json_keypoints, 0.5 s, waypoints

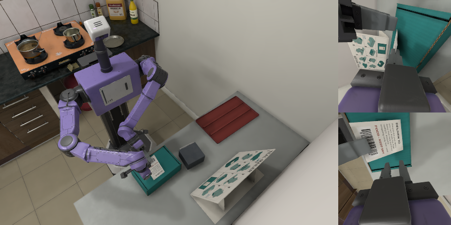R 599 -131 140, -1 10 -100, 100 4 0, 26. L 540 -68 143, 81 12 -57, -57 -2 -82, 0. Base. Camera 1020 -285 1215, -50 37 -78, 61 79 -1
{"right": {"points": [599.8, -142.3, 259.6, 575.7, -131.6, 140.3, 621.7, -129.8, 140.1]}, "left": {"points": [442.0, -82.0, 211.3, 533.8, -68.4, 134.6, 545.3, -68.0, 151.0]}, "base": [0.0, 0.0, 0.000]}

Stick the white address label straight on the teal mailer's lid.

{"right": {"points": [599.9, -64.4, 221.2, 576.5, -64.8, 101.3, 622.5, -63.0, 101.1]}, "left": {"points": [428.8, -82.2, 171.0, 516.7, -68.9, 88.7, 536.1, -68.0, 116.6]}}
